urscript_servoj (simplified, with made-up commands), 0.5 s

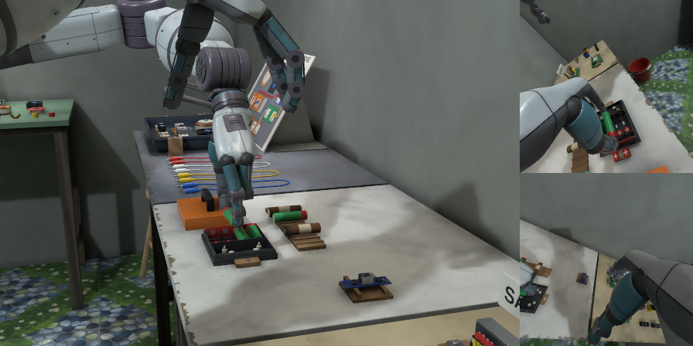R joints 123 56 -59 106 -111 92 -137, 777 -293 292, 0 0 -100, 100 0 0, 119, tips 21 -14 152, 30 130 154, 6 130 155. L joints 137 31 -106 98 103 -42 -8, 757 -64 67, 0 0 -100, -34 94 0, 39, tips 21 -16 153, 22 -97 155, 9 -55 78. Torso joints 291. Camera 835 -1022 395, -3 96 -27, 100 3 -1
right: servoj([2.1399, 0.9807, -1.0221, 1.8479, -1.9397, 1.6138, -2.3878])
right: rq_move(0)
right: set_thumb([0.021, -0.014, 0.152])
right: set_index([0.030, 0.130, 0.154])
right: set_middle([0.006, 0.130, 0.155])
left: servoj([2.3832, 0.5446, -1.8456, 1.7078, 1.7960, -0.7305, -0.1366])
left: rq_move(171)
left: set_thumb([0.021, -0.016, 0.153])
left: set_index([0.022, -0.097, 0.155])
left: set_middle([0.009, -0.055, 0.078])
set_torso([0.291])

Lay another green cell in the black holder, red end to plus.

right: servoj([2.1352, 0.9818, -1.0241, 1.8491, -1.9413, 1.6103, -2.3869])
left: servoj([2.3390, 0.5375, -1.8200, 1.6859, 1.8486, -0.7534, -0.2603])
left: rq_move(204)
left: set_thumb([0.022, -0.029, 0.152])
left: set_index([0.023, -0.084, 0.154])
left: set_middle([0.009, -0.056, 0.078])
set_torso([0.294])
